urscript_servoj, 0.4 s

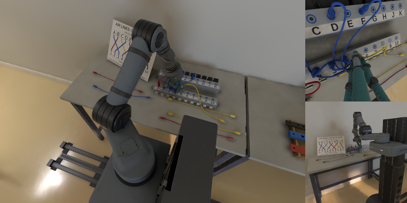R joints 41 61 49 98 -55 30 -7, -8 -539 67, -36 -17 -92, -79 -46 40, 17. Torso joints 837. Base. Camera -37 101 801, 19 -54 -82, -95 -32 0
servoj([0.7094, 1.0665, 0.8599, 1.7142, -0.9591, 0.5178, -0.1242])
rq_move(220)
set_torso([0.837])
set_base([0.000, 0.000, 0.0000])

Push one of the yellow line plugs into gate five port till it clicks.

servoj([0.9005, 0.8946, 0.8242, 1.7404, -0.7140, 0.5340, -0.3778])
rq_move(200)
